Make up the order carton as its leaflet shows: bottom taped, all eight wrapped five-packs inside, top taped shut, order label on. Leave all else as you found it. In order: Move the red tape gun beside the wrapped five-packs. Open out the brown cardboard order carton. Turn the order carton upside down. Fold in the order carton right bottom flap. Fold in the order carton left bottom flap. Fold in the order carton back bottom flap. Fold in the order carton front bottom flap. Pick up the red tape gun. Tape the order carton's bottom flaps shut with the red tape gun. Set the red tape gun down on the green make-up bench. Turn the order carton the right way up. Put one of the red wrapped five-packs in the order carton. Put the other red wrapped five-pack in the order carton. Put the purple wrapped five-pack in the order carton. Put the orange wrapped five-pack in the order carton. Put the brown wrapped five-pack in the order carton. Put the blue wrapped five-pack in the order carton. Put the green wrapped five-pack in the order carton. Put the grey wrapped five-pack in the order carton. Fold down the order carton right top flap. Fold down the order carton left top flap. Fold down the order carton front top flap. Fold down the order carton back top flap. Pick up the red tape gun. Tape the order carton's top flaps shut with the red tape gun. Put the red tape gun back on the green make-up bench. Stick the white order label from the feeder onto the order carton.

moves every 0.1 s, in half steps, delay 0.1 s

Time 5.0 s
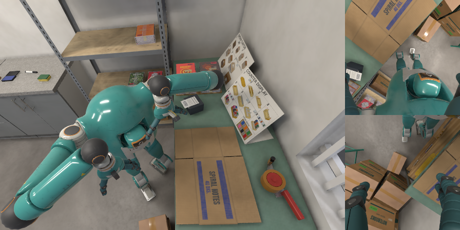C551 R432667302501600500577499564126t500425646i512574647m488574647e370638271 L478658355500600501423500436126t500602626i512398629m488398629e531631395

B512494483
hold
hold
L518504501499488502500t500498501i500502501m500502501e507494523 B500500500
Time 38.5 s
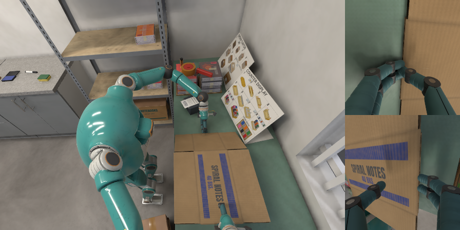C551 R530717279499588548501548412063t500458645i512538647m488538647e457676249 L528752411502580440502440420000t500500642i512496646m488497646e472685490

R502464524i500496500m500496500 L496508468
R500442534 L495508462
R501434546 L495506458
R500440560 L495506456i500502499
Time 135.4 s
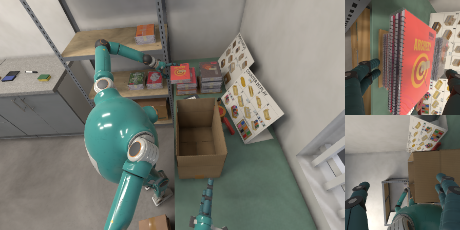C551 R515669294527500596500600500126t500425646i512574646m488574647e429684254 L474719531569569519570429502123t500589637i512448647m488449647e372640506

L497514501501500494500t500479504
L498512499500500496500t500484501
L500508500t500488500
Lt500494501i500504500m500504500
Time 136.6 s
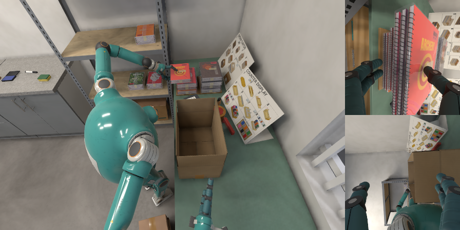C551 R515669294527500596500600500126t500425646i512574646m488574647e429684254 L475723531573566519567426502077t500549646i512455646m488456647e371644507

L533500500t500503500i500512500m500512500
L522490499i500512500m500512500
L509474501i500512500m500512500e508474495
L504454500t500494499i500503499m500502499e499460490
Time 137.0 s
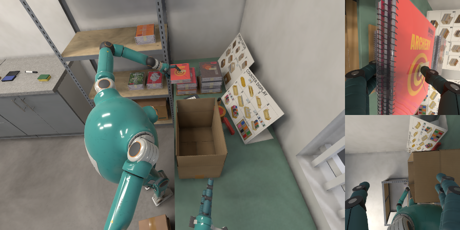C551 R515670294527500596500600500126t500425646i512574646m488574647e429684254 L482722530572566519567426502061t500546646i512468647m488469647e377645508

L501446498t500481498i500508497m500508497
L506442499t500471495i500514495m500513495
L513440499t500474494i500518494m500517494
L520436498t500476493i500522494m500521494
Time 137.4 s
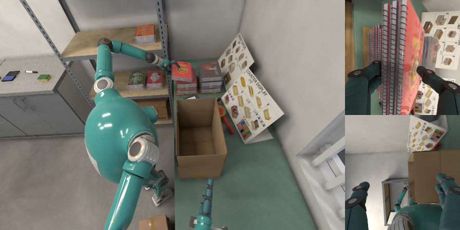C551 R515669294527500596500600500126t500425646i512574646m488574647e429684254 L483712531573566519567426502040t500532644i512474646m488476645e377637506

L524438499i500522494m500522494
L527446498t500480494
L526456500e517484496
L517470499t500478492i500518494e514488497
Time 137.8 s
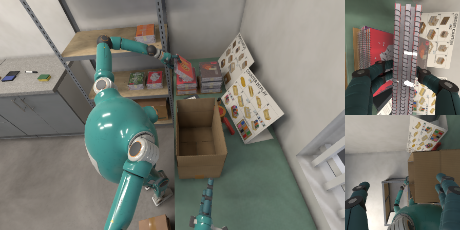C551 R515669294527500596500600500126t500425646i512574646m488574647e429684254 L488700531572566519567426502031t500528644i512480645m488480645e378633505

L508482498e504492498
L500494500
L499496502500500496500
L500492500
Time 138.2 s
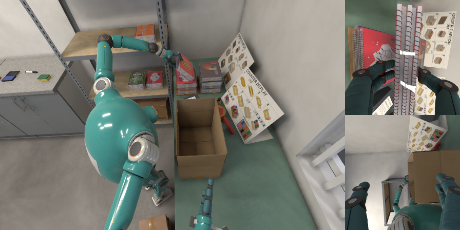C551 R515669294527500596500600500126t500425646i512574646m488574647e429684254 L491696531572567519568427502031t500528645i512480645m488480646e380631504

hold
hold
hold
hold
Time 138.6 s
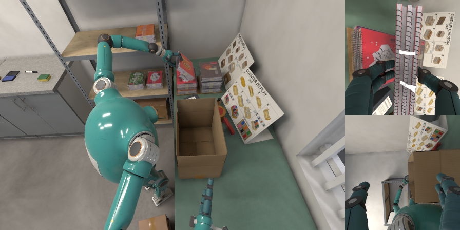C551 R515669294527500596500600500126t500425646i512574646m488574647e429684254 L491696531573566519567426502031t500528645i512480645m488480646e380631504

L509492501500500507500
L523486500499500516500
L543478499500500531500
L555474499500500542500
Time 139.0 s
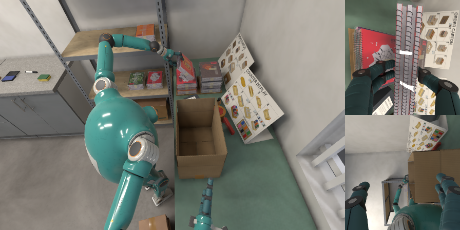C551 R515669294527500596500600500126t500425646i512574646m488574647e429684254 L493695531568571519572430502031t500528645i512480645m488480646e384630504

L561466496500500549500
L553458491501502548500
L532432468501510529500
L510408447501520510500
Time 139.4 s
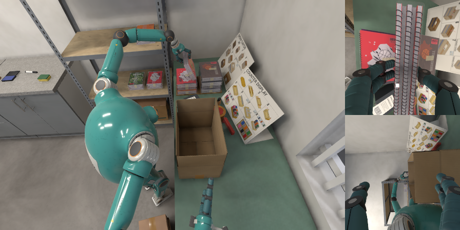C551 R515669294527500596500600500126t500425646i512574646m488574647e429684254 L504689531540590518591459501031t500528645i512480646m488480646e410626499

L497404422503522502500
L497420404503520502500e493450474
L499428396502520501500
L502428395501520503500
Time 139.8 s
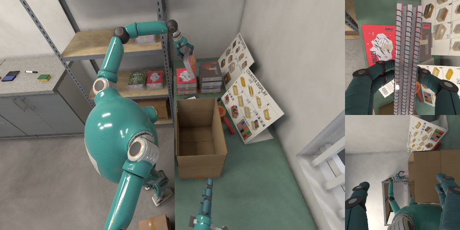C551 R515669294527500596500600500126t500425646i512574646m488574647e429684254 L506671515536592514593465487031t500528645i512480646m488480646e411617494

L499426396501518503500
L499426396502520501500
L498426397502520501500
L499428396501520503500
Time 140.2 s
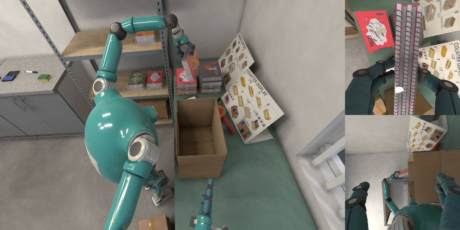C551 R515669294527500596500600500126t500425646i512574646m488574647e429684254 L507656492536593509590467473031t500528645i512480646m488480646e411609488

L500430394501520503500e516462456
L501436390501520503500e520460449
L500450384502522501500
L500464380502526504500
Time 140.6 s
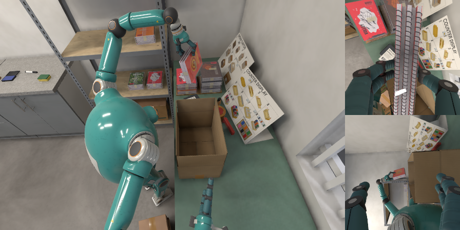C551 R515669294527500596500600500126t500425646i512574646m488574647e429684254 L507642469535594505586470459031t500528645i512480646m488480646e414601478

L501474378502528504500
L501482378501528503500
L500490375501530503500
L500492375502530504500
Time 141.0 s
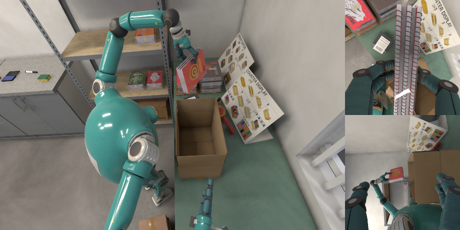C551 R515669294527500596500600500126t500425646i512574646m488574647e429684254 L508636442533594499577473442031t500528645i512480646m488480646e421597469

L500498375502526504500e538488439
L502504376501522503500e534488434
L501508378499520502500e536494435
L500510387500518500500e535498437
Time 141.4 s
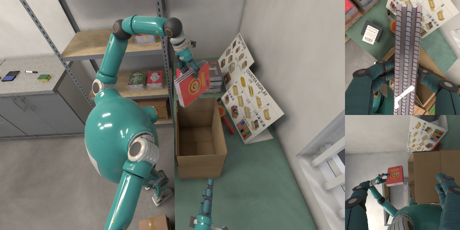C551 R515669294527500596500600500126t500425646i512574646m488574647e429684254 L508636415529595495565476427031t500528645i512480646m488480646e429595456

L499508415500514500500e527500449
L498502442500510500500e515500465
L500500474e511502483
L499496494498502499500e505500496
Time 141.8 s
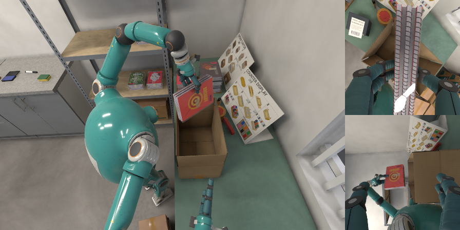C551 R515670294527500596500600500126t500425646i512574646m488574647e429684254 L509639395527596493557478421031t500528645i512480646m488480646e435595445

hold
hold
L500512504498504499500
L504532509498508499500
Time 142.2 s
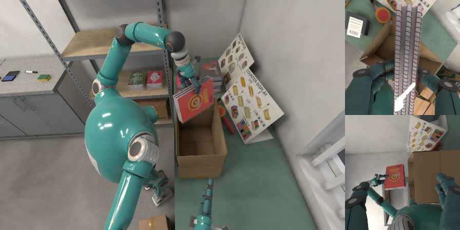C551 R515670294527500596500600500126t500425646i512574646m488574647e429684254 L509639394527596492556478420031t500528645i512480646m488480646e435595444

L508558521498514499500
L511574528500522500500e514526542
L511572528510532504500e521526523
L511556521522538507500
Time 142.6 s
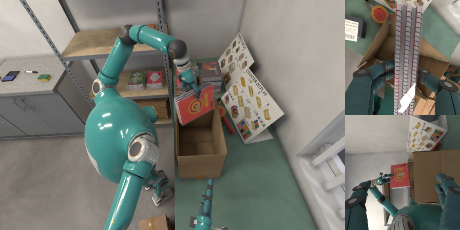C551 R515670294527500596500600500126t500425646i512574646m488574647e429684254 L510652398526596489547477415031t500528645i512480646m488480646e437599452

L511548516527542505500
L512548519526542507500
L509550520526542507500
L508556514528540508500
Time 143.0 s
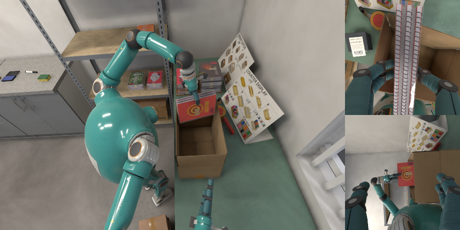C551 R515670294527500596500600500126t500425646i512574646m488574647e429684254 L513666403519598501516498401031t500528645i512480646m488480646e445606450

L506574506527526505500
L504596500525510502500
L501606494523504498500e529524461
L500606493522502499500e531528451
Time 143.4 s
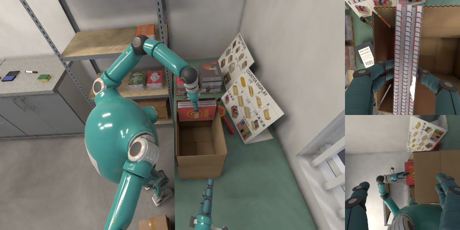C551 R515669294527500596500600500126t500425646i512574646m488574647e429684254 L514682405516597515499516401031t500528645i512480646m488480646e451611445

L499598497519502500500
L499590506514502500500
L499578516
L501564522i500517494m500520491
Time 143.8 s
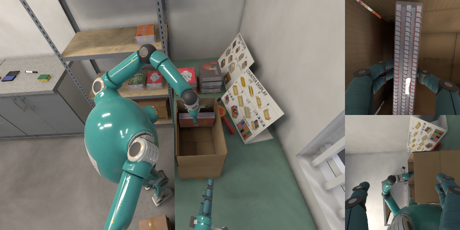C551 R515670294527500596500600500126t500425646i512574646m488574647e429684254 L514704405517594528497529404031t500528645i512480646m488480646e457618437

L500550519501500498500
L497538512
L499520506
L499510502
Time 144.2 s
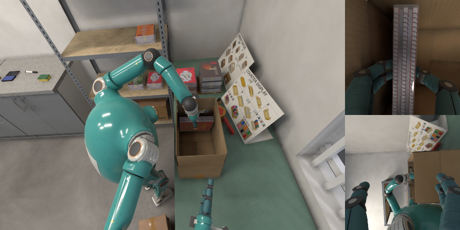C551 R515669294527500596500600500126t500425646i512574646m488574647e429684254 L514717409517594529498530405031t500528644i512480646m488481646e460624439

hold
hold
hold
L500506500t500488497i500509498m500510497
L500506500502500501500t500501500i500501500m500501500
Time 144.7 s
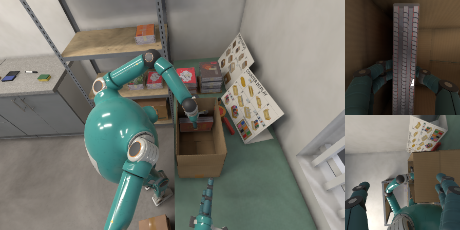C551 R515670294527500596500600500126t500425646i512574646m488574647e429684254 L514718409518594529498530405031t500528644i512480646m488481646e460624439

L498504503503500502500t500502500i500499500m500499500
L500500504506500501500t500503500i500497500m500497500
L500494507512500500500t500503500i500496500m500496500
L500486507513500499500t500504500i500491500m500491500
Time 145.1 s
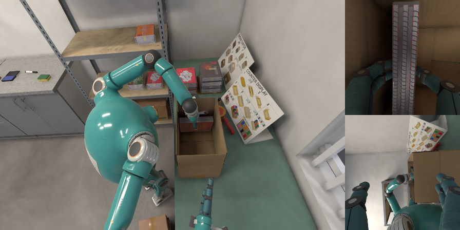C551 R515670294527500596500600500126t500425646i512574646m488574647e429684254 L514718410517593532498533406037t500531645i512478647m488478646e461625438

L499480506512500500500t500504501
L500476504512500500500t500502501m500492501
L500474504t500500501i500496500m500492501
L501476503t500498500i500496500m500492501e492482495
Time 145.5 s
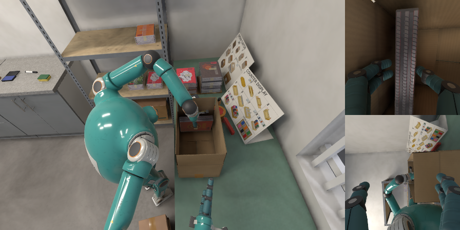C551 R515670294527500596500600500126t500425646i512574646m488574647e429684254 L514714411517590540497541409046t500535645i512471647m488473646e460623434

L501484503t500497500m500492500
Lm500492500
Lm500492500
Li500501500
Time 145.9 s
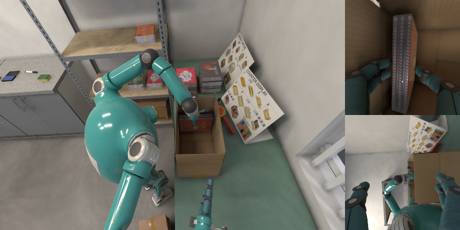C551 R515669294527500596500600500126t500425646i512574646m488574647e429684254 L514711411517590540498541409047t500533645i512468647m488470646e459621433

Li500501500
L501500503506500499500t500495500i500506500m500506500
L504500505520498498500i500510500m500511500
L507500504525498497500t500495500i500505500
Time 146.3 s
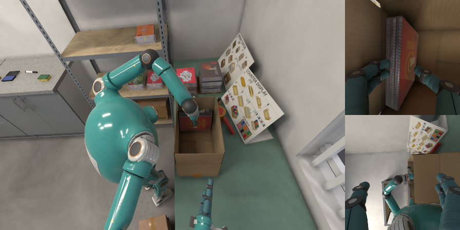C551 R515669294527500596500600500126t500425646i512574646m488574647e429684254 L514711412518588544498545411043t500530646i512471647m488470646e459621432

L504502500t500495500i500505500m500505500
Lt500495500i500503500m500503500
L499500502500500500500t500495499i500504499m500503499
Lt500498500i500501500m500501500
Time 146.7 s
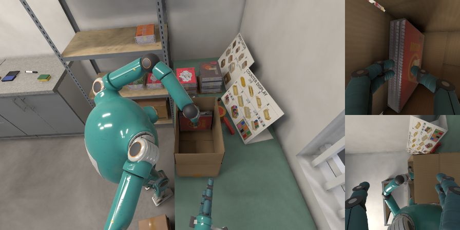C551 R515669294527500596500600500126t500425646i512574646m488574647e429684254 L515711412518584552499553415030t500524645i512477647m488477646e460622426

Lt500493498i500505499m500505499
Lt500500501i500500501m500500501
L501502498
Lt500503501
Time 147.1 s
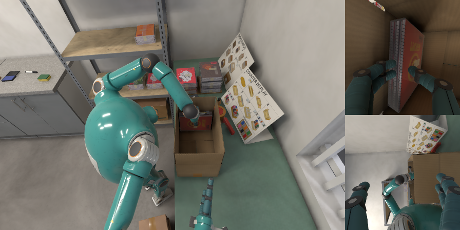C551 R515669294527500596500600500126t500425646i512574646m488574647e429684254 L515711412518584552499553415024t500520645i512479646m488480646e460622426

hold
hold
L495484490t500506500i500494500m500493500
L492462476500498500500t500514500i500486500m500483500
L494428461499492497500t500522500i500478500m500477500
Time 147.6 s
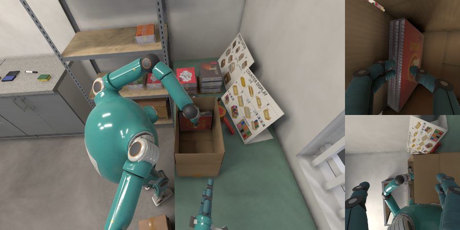C551 R515670294527500596500600500126t500425646i512574646m488574647e429684254 L515710411518584552499553415029t500524646i512478647m488478647e460621425

L498404451499486494500t500526500i500474500m500474500
L500388451495478492500t500525499i500472499m500473499
L506386461494472491500t500528499i500473499m500474499
L507396497492464486500t500526498i500475498m500476498
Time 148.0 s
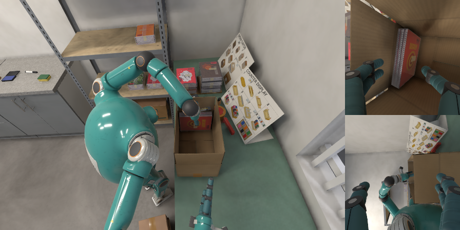C551 R515669294527500596500600500126t500425646i512574646m488574647e429684254 L514691402516584552510551415083t500550646i512451648m488450647e455615420

L505412536492458483500t500525495i500473493m500473493e480464513
L506430577490454482500t500527486i500471486m500471486e476464542
L503450604490452482500t500527482i500470483m500470483
L500470620492452483500t500518487m500479487
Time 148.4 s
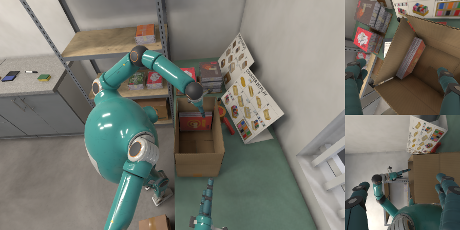C551 R515669294527500596500600500126t500425646i512574646m488574647e429684254 L515671408510586550541543419126t500582641i512419642m488418642e450608422

L496486623491456485500t500512490
L490506621492462486500i500497497
L485522623494468487500
L481534620496470488500t500501499e473494577
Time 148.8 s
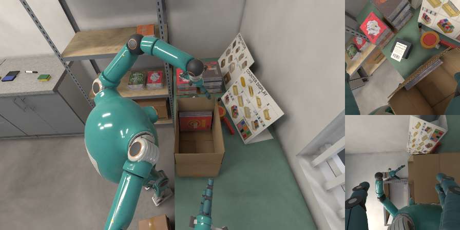C551 R515669294527500596500600500126t500425646i512574646m488574647e429684254 L514668434505588547570531435126t500601626i512398629m488398629e446604440

L481540618495470490500e472500572
L482542616495472490500e475508570
L481542618495472490500e473514573
L481540618493472489500e475516567
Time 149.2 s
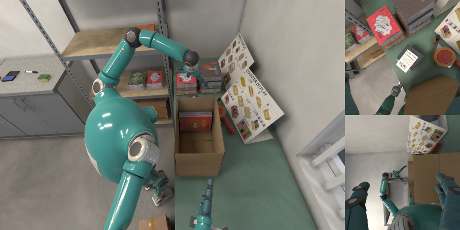C551 R515669294527500596500600500126t500425646i512574646m488574647e429684254 L509677460502590544585522452126t500602625i512399629m488398629e440604457

L479544619493472489500
L481542618495470490500
L482542616495472490500
L486548616495474490500
